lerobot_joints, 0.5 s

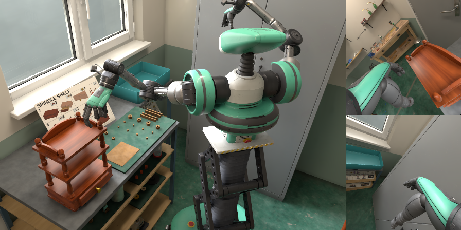R joints 113 37 -74 79 -103 94 -140, 556 -169 570, 0 0 -100, 100 0 0, 96, tips 15 -12 123, 21 106 124, 4 106 125, -13 107 122, -28 104 102. L joints 64 23 64 124 -82 -94 -9, 22 627 416, -6 0 -100, 64 -77 -4, 70, tips 15 -4 124, 24 -89 125, 7 -90 125, -10 -40 66, -21 -39 60. Torso joints 366. Base. Camera -981 619 1112, 79 -24 -57, -27 -96 3
{"right_j1.pos": 113.0, "right_j2.pos": 36.9, "right_j3.pos": -73.7, "right_j4.pos": 79.3, "right_j5.pos": -103.1, "right_j6.pos": 94.2, "right_j7.pos": -139.7, "right_grip.pos": 100, "right_thumb_x.pos": 15.0, "right_thumb_y.pos": -12.0, "right_thumb_z.pos": 123.1, "right_index_x.pos": 21.1, "right_index_y.pos": 105.6, "right_index_z.pos": 124.2, "right_middle_x.pos": 4.0, "right_middle_y.pos": 106.3, "right_middle_z.pos": 125.3, "right_ring_x.pos": -12.5, "right_ring_y.pos": 106.7, "right_ring_z.pos": 121.6, "right_little_x.pos": -28.1, "right_little_y.pos": 104.4, "right_little_z.pos": 102.2, "left_j1.pos": 64.4, "left_j2.pos": 23.0, "left_j3.pos": 64.4, "left_j4.pos": 124.1, "left_j5.pos": -82.4, "left_j6.pos": -94.2, "left_j7.pos": -9.3, "left_grip.pos": 73, "left_thumb_x.pos": 14.7, "left_thumb_y.pos": -4.3, "left_thumb_z.pos": 124.4, "left_index_x.pos": 23.6, "left_index_y.pos": -89.2, "left_index_z.pos": 125.2, "left_middle_x.pos": 6.7, "left_middle_y.pos": -89.6, "left_middle_z.pos": 125.2, "left_ring_x.pos": -9.7, "left_ring_y.pos": -40.2, "left_ring_z.pos": 65.7, "left_little_x.pos": -21.1, "left_little_y.pos": -39.0, "left_little_z.pos": 59.5, "t1.pos": 366.3, "forward.pos": 0.0, "left.pos": 0.0, "turn_left.pos": 0.0}

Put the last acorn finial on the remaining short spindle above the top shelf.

{"done": true}
